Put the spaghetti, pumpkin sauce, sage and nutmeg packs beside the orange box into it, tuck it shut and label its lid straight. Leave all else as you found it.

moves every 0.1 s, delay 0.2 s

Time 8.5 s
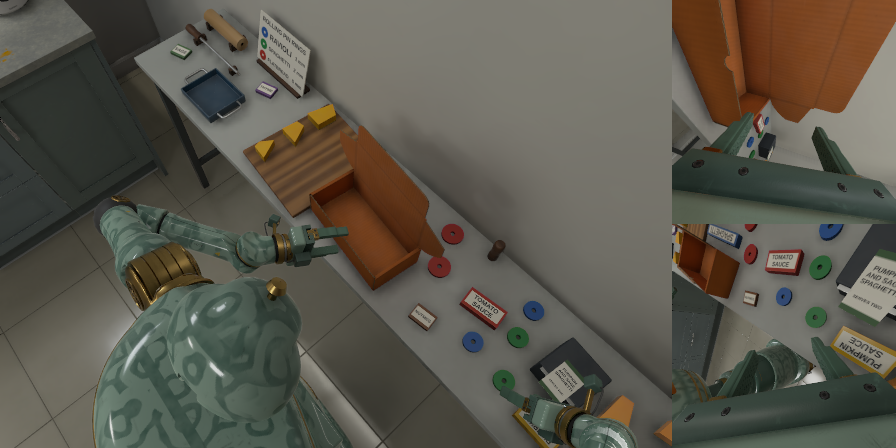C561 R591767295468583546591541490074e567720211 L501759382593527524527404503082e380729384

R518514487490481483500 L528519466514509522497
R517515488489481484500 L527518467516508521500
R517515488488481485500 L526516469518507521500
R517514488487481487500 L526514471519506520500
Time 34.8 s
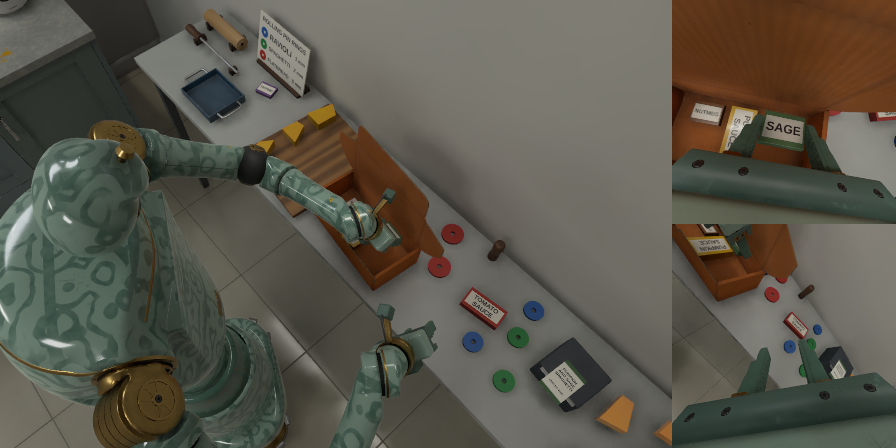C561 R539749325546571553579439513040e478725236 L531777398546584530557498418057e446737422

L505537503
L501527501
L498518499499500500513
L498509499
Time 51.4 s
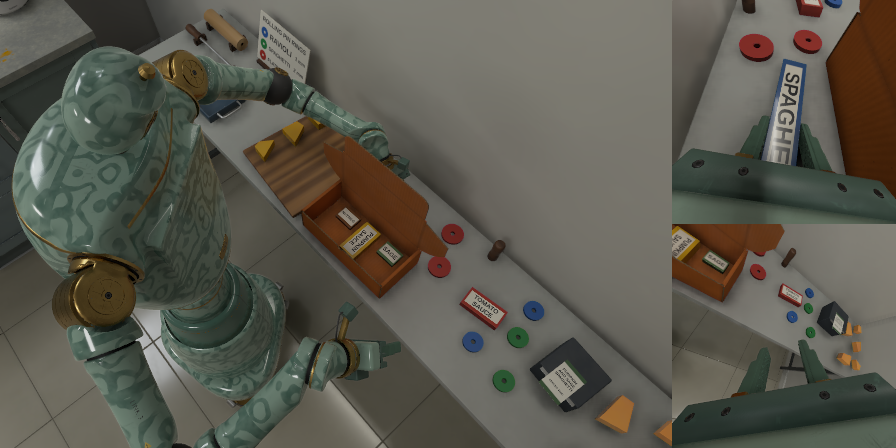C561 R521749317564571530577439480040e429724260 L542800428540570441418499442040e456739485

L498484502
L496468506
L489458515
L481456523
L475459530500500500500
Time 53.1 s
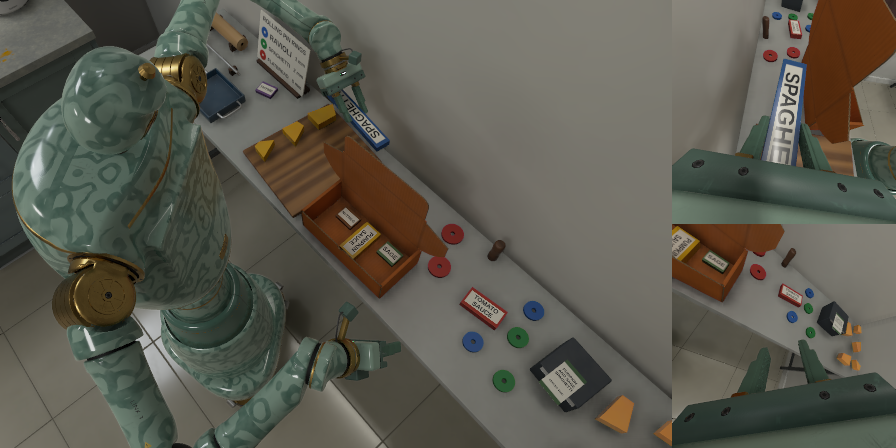C561 R521749317564571530577439480040e428724260 L508748470540570441418500443040e424676519

L483478522
L491488512
hold
L500498501
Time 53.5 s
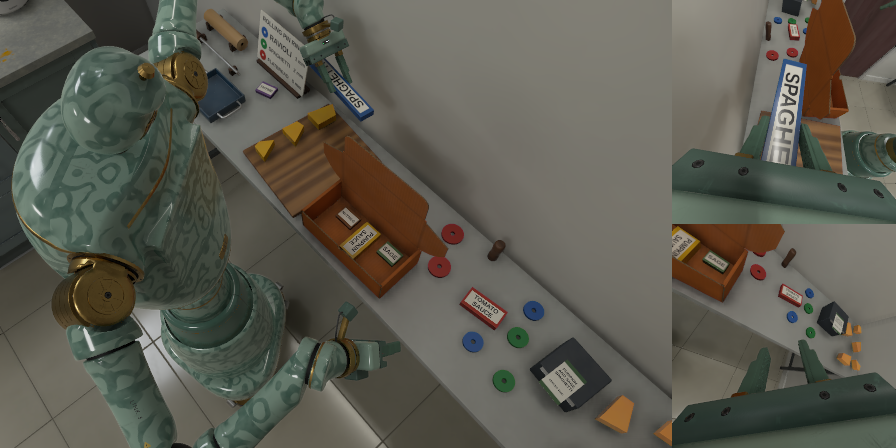C561 R521748317564571530577439480040e428724260 L499736483540570441417500444040e413664516

hold
L498499499499501500500
L488502489496504499500
L476504478492508498500
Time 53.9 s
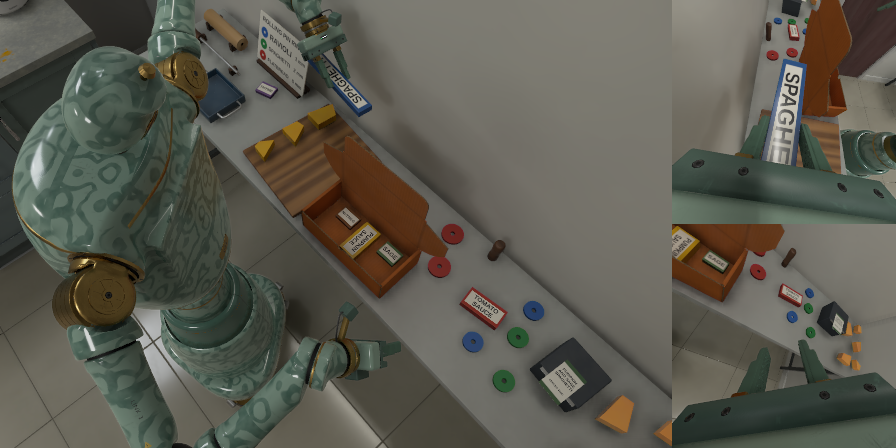C561 R521748317564571530577439480040e429724260 L498734484540570441417500444040e412663516

L466507468489512498500
L462508462487514498500
L462509456486515498500
L464510453485514498500
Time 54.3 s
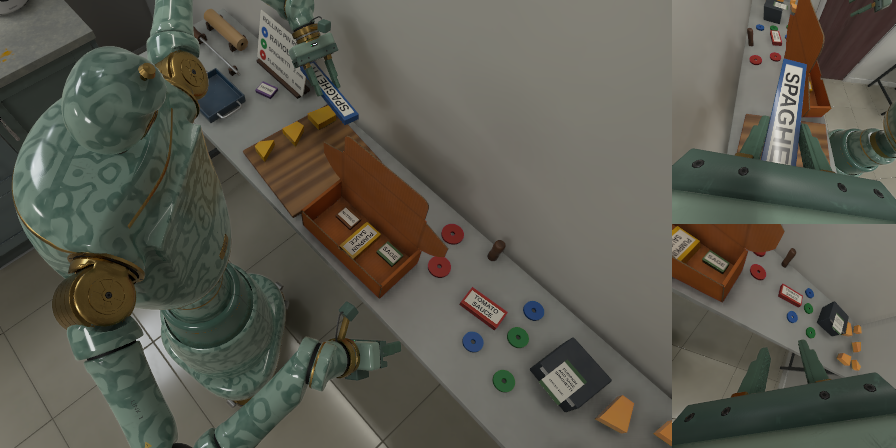C561 R521748317564571530577439480040e429724260 L489737476535563431412497453040e408665517

L469511449485512498500
L474511447485509499500
L482511446486506500500
L490512446488503500500
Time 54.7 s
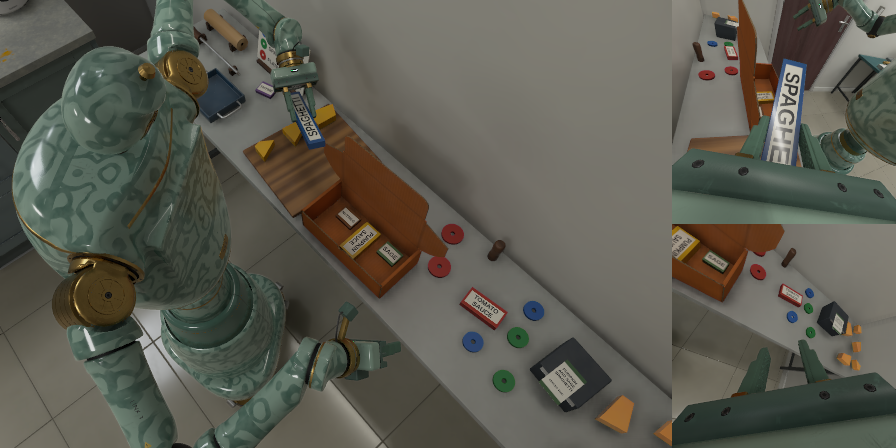C561 R521748317564571530577439480040e429724260 L475741457521545413404492472040e408672519

L500513445490500501500
L508515446493496502500
L518516449497492503500
L525516453501490503500
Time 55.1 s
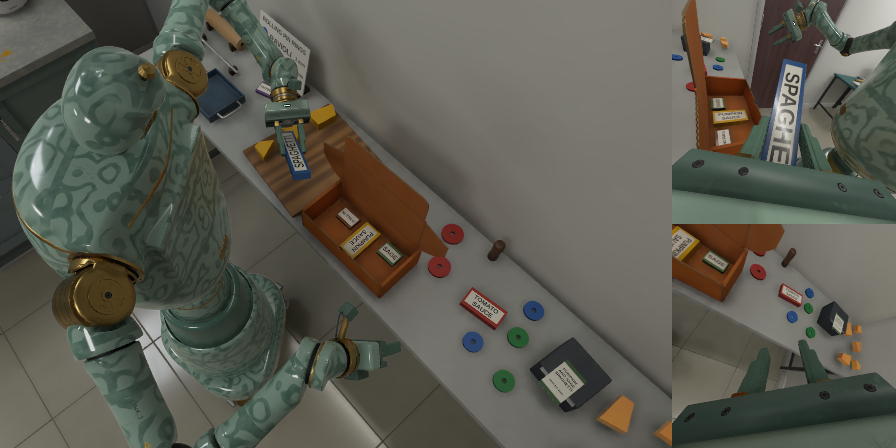C561 R521748317564571530577439480040e429724260 L470747434517529406403487479040e418685521

L529516460505489503500
L530516466508488503500
L530517471510488503500
L532517475513487504500
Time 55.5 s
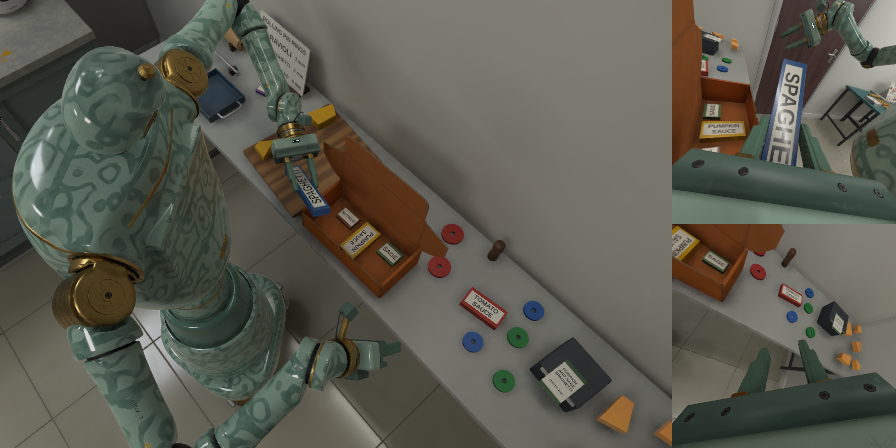C561 R521748317564571530577440480040e429724260 L480753414528529408407483466040e433701517

L534516481514487504500
L534516485515488503500
L532516488516488503500
L529515491517489504500
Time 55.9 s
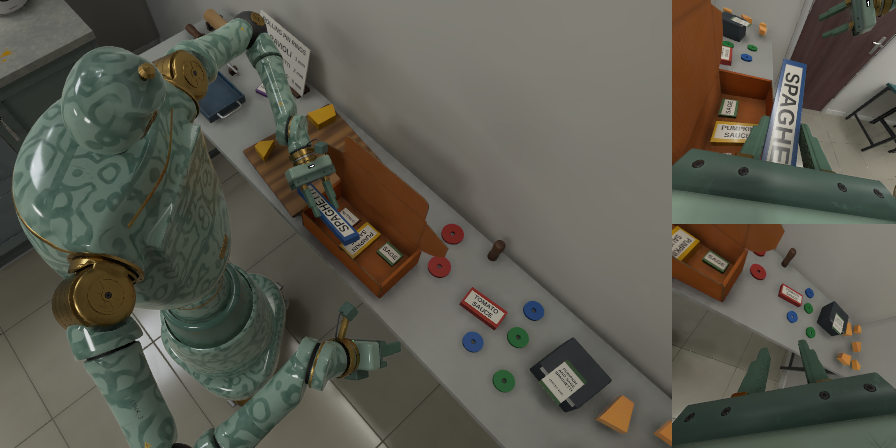C561 R521748317564571530577439480040e429724260 L493761402541546421416486448040e441718510

L524512494515491504500
L518509496512493502500
L511506498508495501500
L505502500
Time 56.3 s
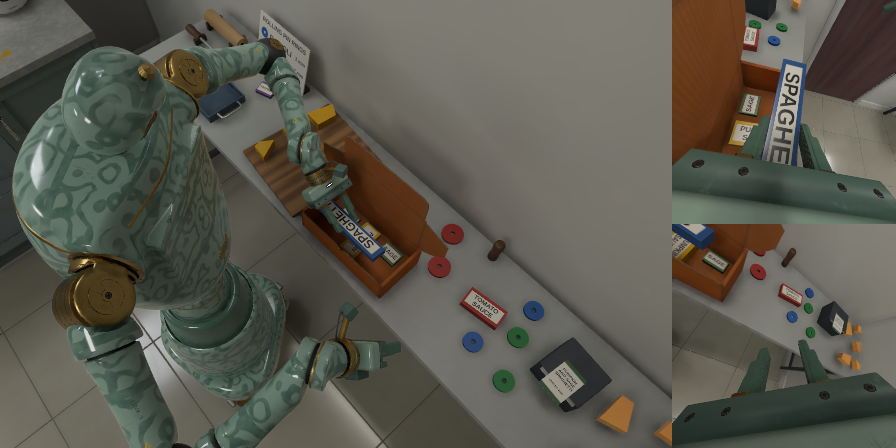C561 R521749317564571530577440480040e429724260 L505768398549565441426495433040e453728498

hold
hold
hold
L502513502
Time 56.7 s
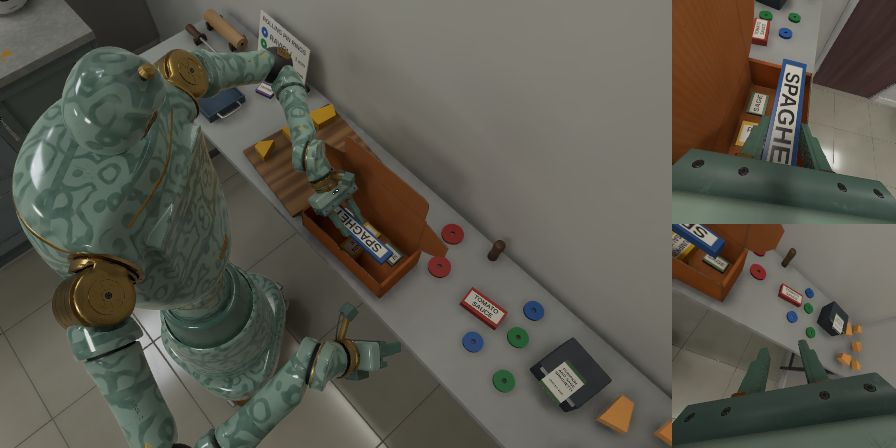C561 R521748317564571530577439480040e429724260 L508770397550569448429499430040e456730494

L504528505
L505540507
L506542507e490515495
L504537506
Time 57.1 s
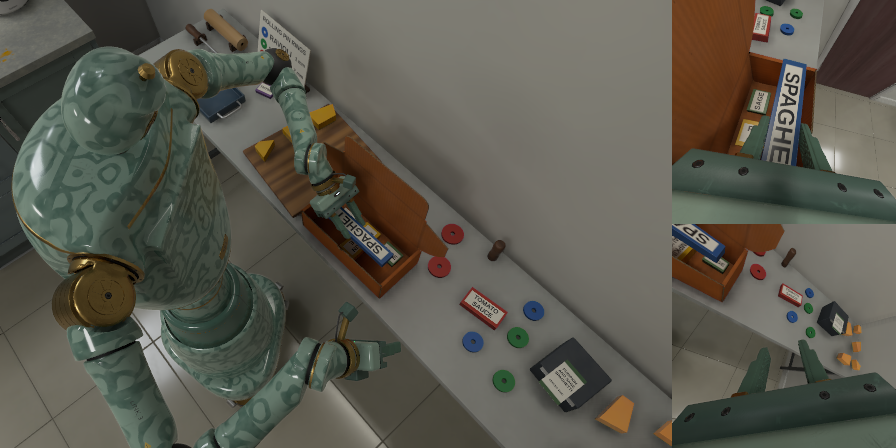C561 R521749317564571530577440480040e429724260 L509776398550569448429499430040e455731494

L502526504500500500513
L500514502
hold
hold
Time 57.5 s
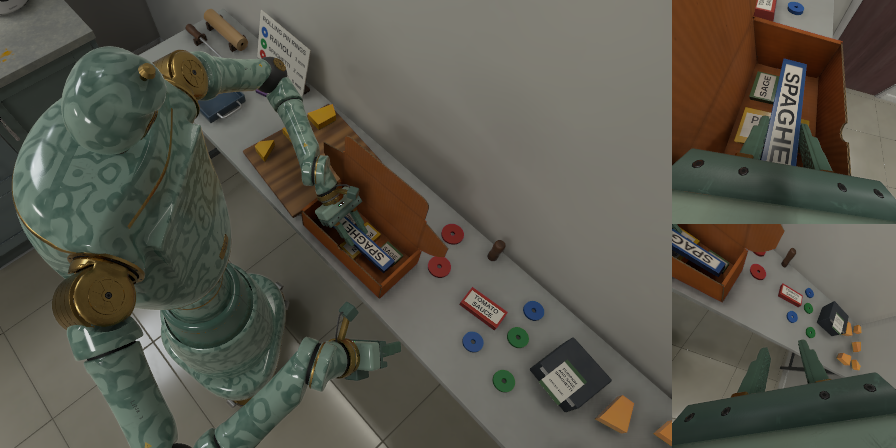C561 R521748317564571530577440480040e429724260 L512791401550569448429499430052e452736492

hold
hold
R500496501504500503500 L499485499
R500493502508499506500 L498469497
R500490503511499509500 L498458494499498501500
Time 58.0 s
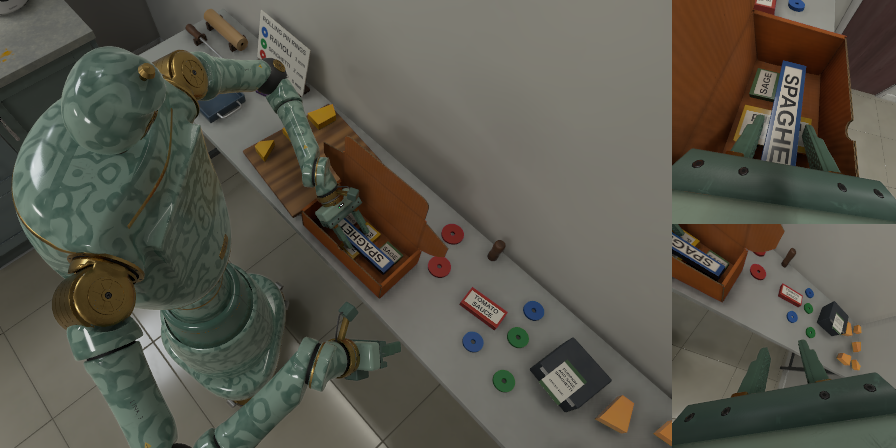C561 R521748317564571530577439480040e429724260 L512792401550569448429499430053e452737492

R499488503513499511500 L499455491497495503494
R500486503514499511500 L504459488495490504500
R500487503514499510500 L509466485493487505491
R500490503511499508500 L511470484492485506500
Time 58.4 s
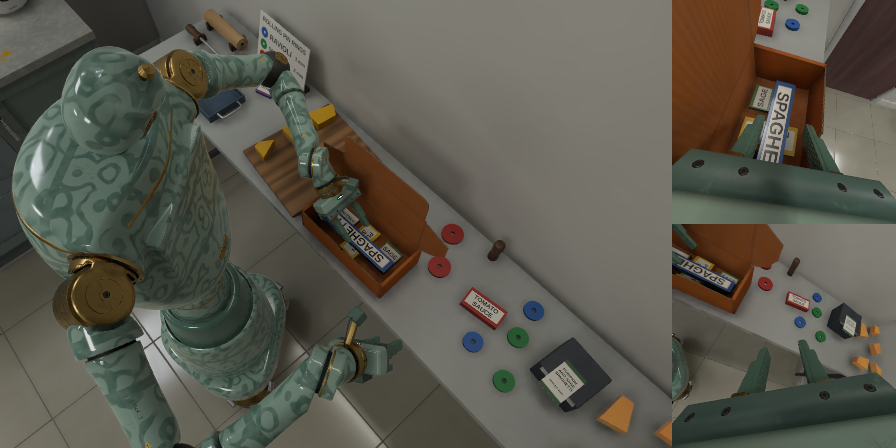C561 R521745318555573541584453472040e431722260 L511776398551569448431496428051e455732493

R500492502508499506500 L511470484491485507500
R500496501505500504500 L511470485491485507500
R499498501 L511472486492486506500e514505479
R499499500500500500500 L509477488494488505500
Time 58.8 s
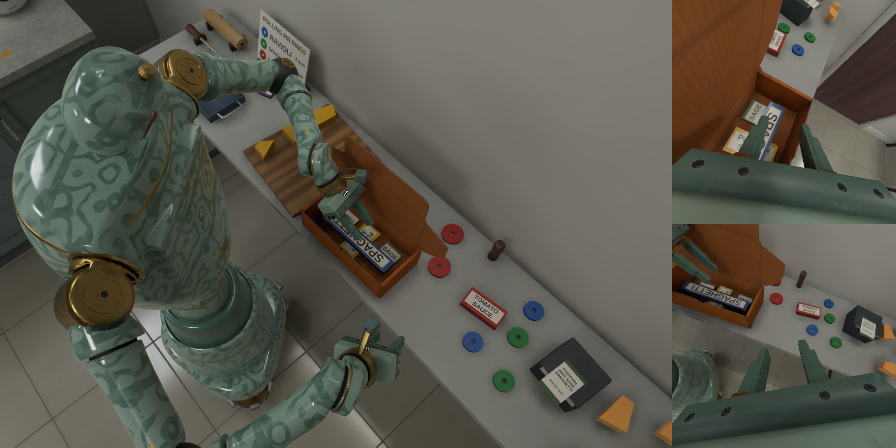C561 R522740319546571554589468467040e433720260 L515763392555568451448481416042e461733487

L506483491495491504497
L503490496
R500500501
hold
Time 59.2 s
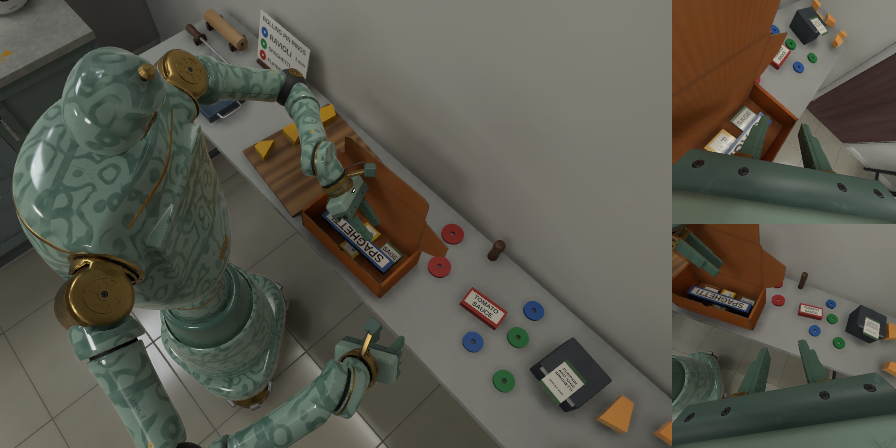C561 R521740319545570555589470466040e433720260 L519753387557568454465469411039e466734479

hold
hold
hold
B500499502
B501495508
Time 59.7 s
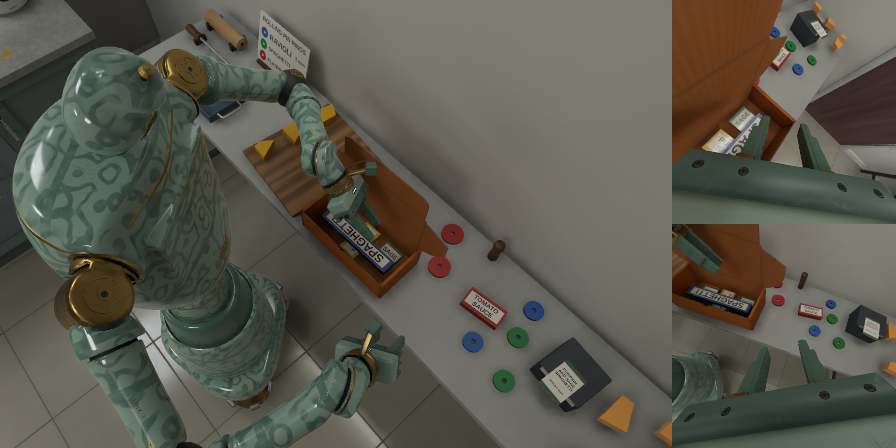C561 R522740319545570555589470466040e433720260 L519752387557568454466468411039e466734479

B501488518
B502482528
B503476537
B504471545
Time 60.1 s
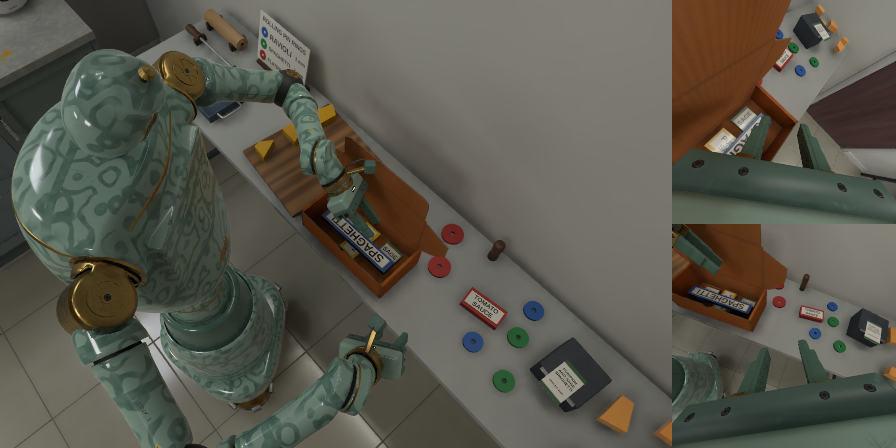C561 R524740321543570557590470469040e437720259 L519752388559568456469468410039e464734478

B505466553
B506462561
B507458567
L500500499 B507454572
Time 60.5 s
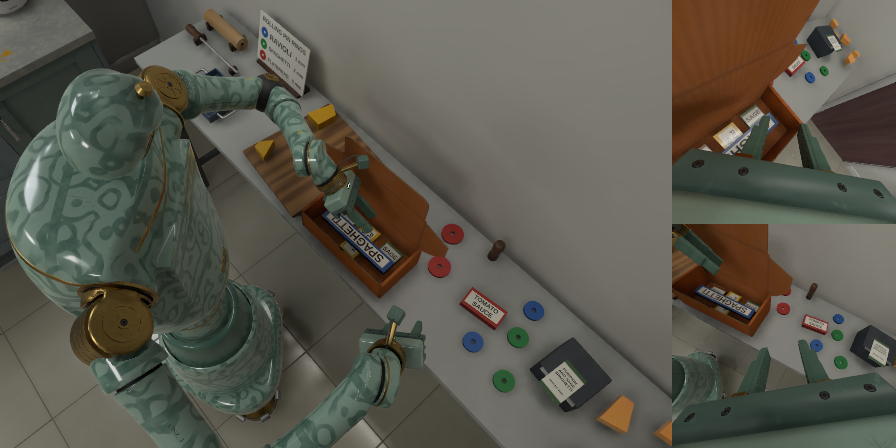C561 R532740327535570562594470482040e453720254 L517752393565568465482468407039e451734475

B508451576
B509449580
B509448582
B509448584
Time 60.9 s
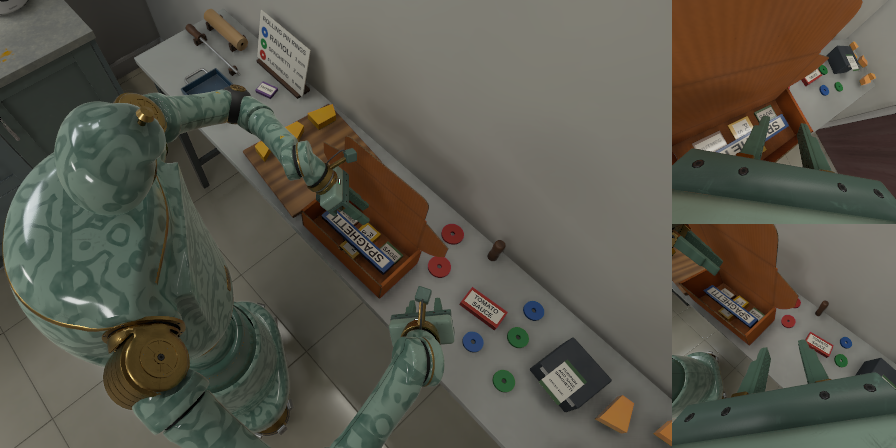C561 R542740338520570568595470503040e480720250 L514752399571568479503468405039e433734466

B509448583
B509448581
B509449580
B508452577
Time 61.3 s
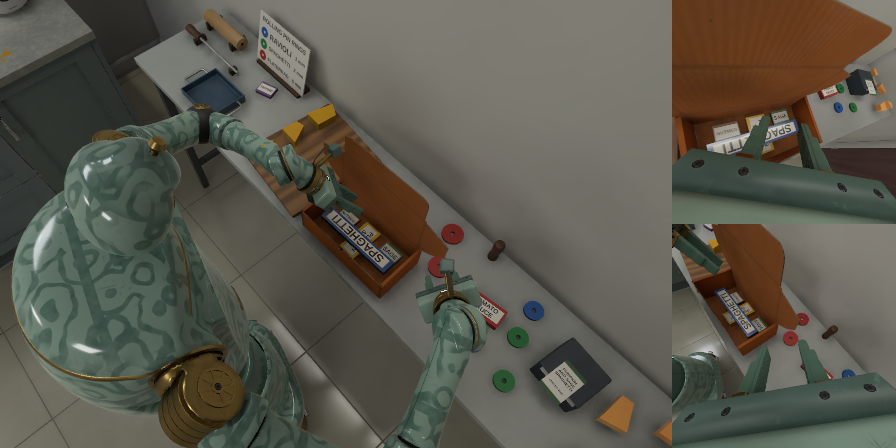C561 R551740353503570571592470526040e512720253 L509752406574568497526468409039e414734450

B507455572
B507458565
B506462559
B505467552
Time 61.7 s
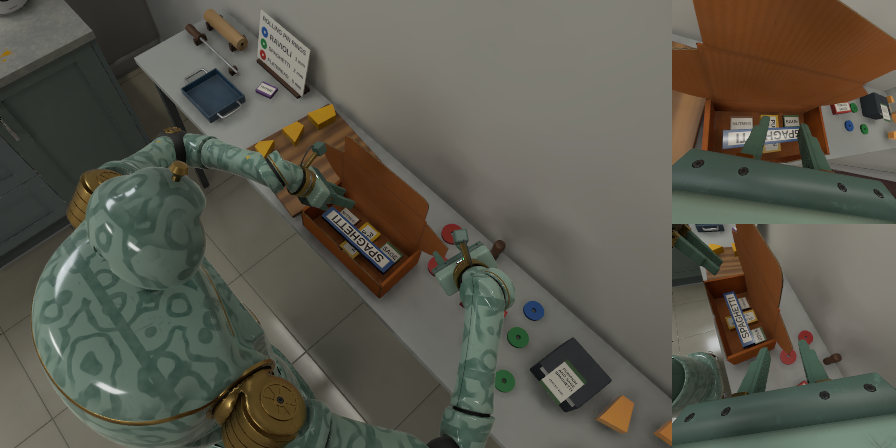C561 R556740369487570570584470546040e540720262 L503752411572568514545468417039e400734432

B504472545
B503478535
R499499500 B502483526
B501489517
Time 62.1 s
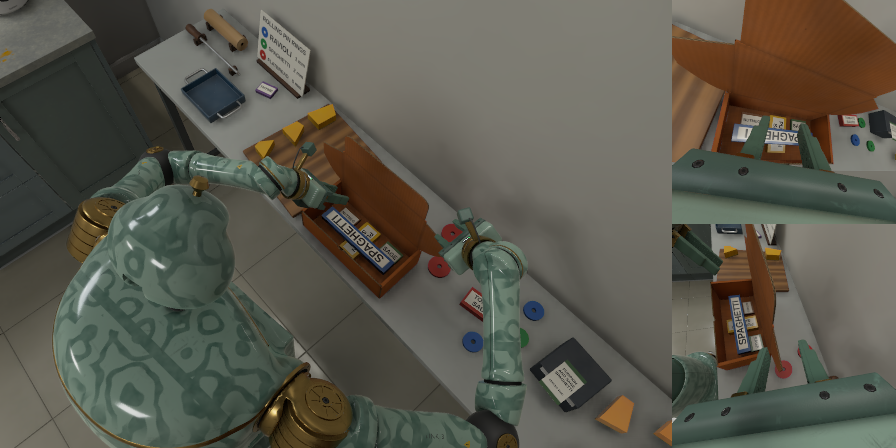C561 R557740379477570567576470557040e558720273 L498752413570568524557468424039e393734418

hold
hold
hold
hold
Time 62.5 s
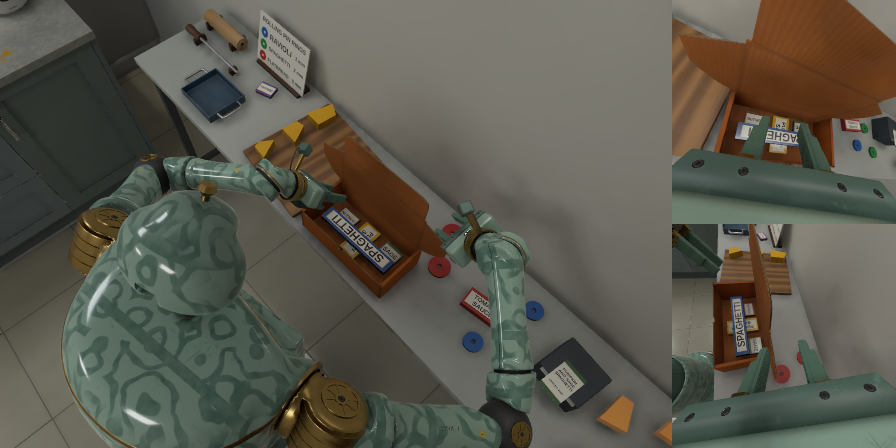C561 R557740382474570566574470561040e564720277 L497752413568568527560468427039e391734413

hold
R500502499495500499500 L498499503496496501500
R499505498490500499500 L496499507492492502500
R499507498486500499500 L495499511489488503500
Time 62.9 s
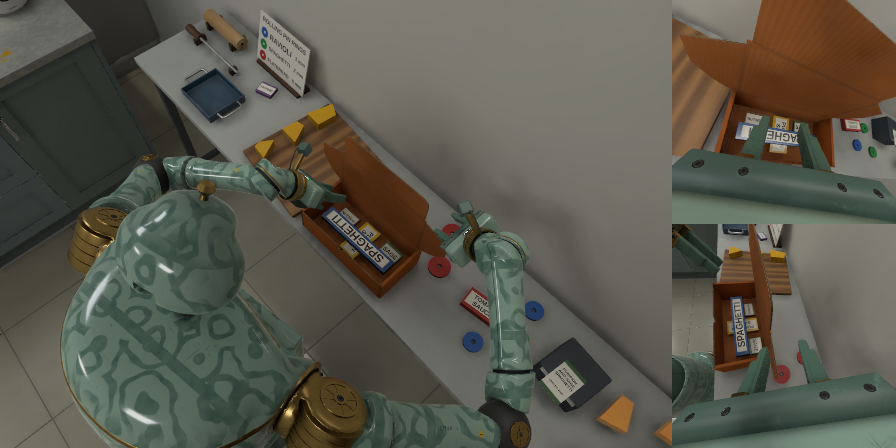C561 R557740382474571566574470561040e564720277 L497752414568568527561468427039e391734413

R500509497484499498500 L494498513488487504500
R500509497483499498500 L493497514488486505500
R499509496483500498500 L493496514487486505500
R499508496483500497500 L493495514487485504500
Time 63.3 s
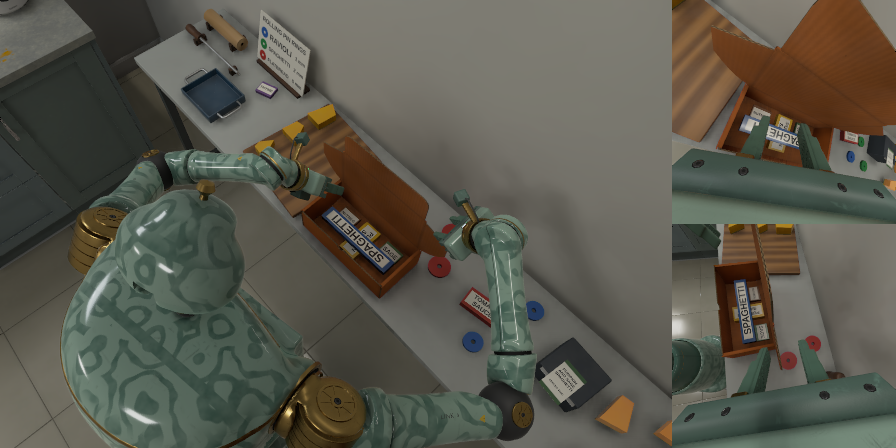C561 R557744381475583550573482566040e565716283 L495752418560575526573461444039e393732415

R500507496483500497500 L493495515487485504500
R500506497486500498500 L492494516488486504500
R500504498490500499500 L493493516488486504500
R500502498495500499500 L493493516488485505500
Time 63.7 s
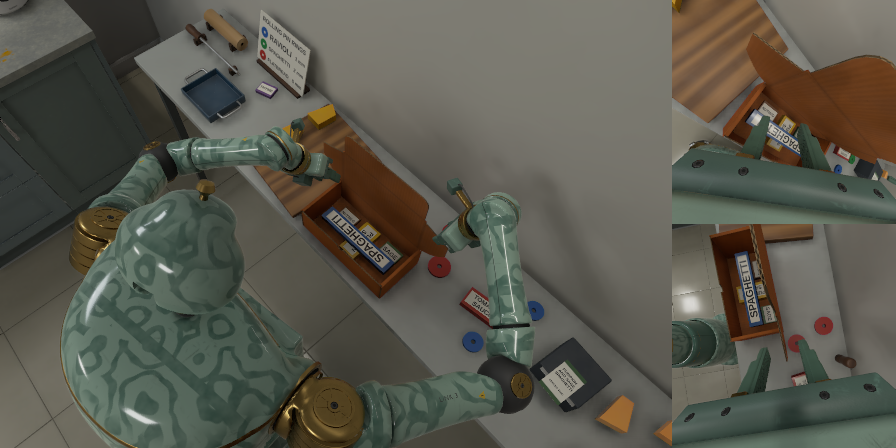C561 R557747380478593528573497569040e565711293 L492750425550584522585457470039e396728417

L494493515487485505500
L494494515487486504500
L494494516488486504500
L495494516488485504500
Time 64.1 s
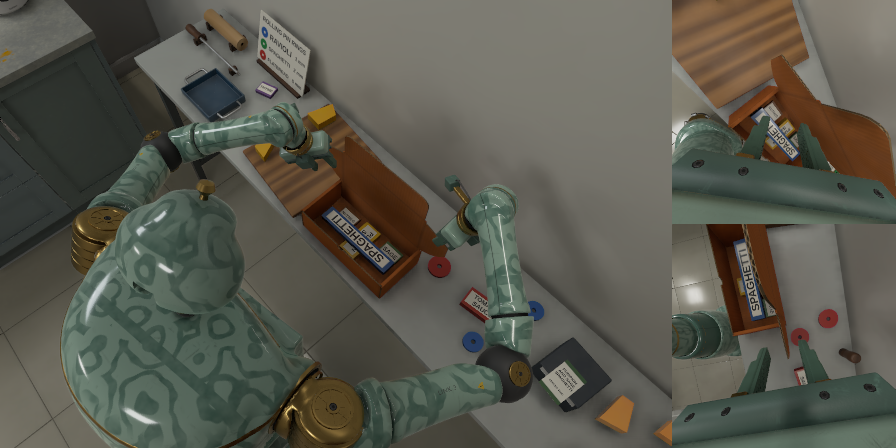C561 R557748379479595522573501569040e565709297 L489747432540590515591460497039e398722420

L497494515488485504500
L498495515488485504500
L498495514488486504500
L500496513488486504500
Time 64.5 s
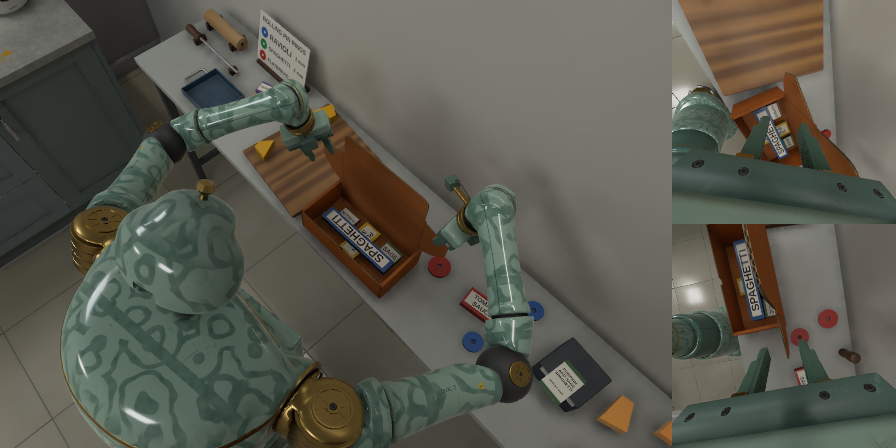C561 R557748379479595522573501569040e565709297 L488745438533594505591467523039e401717422

L501497513488485504500
L503498512488485504500
L504499511488486504500
L506501510488486504500
